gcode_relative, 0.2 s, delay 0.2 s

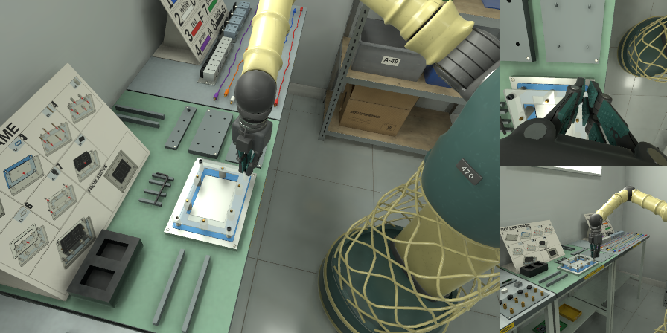R 625 -250 926, 0 0 -100, -68 74 0, 8. Base. Camera 843 234 1568, -26 -57 -77, -94 34 6

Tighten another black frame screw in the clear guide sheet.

G91 G1 X-0.6 Y5.0 Z-0.1 A-0.2 B0.5 C-21.7 S0.0
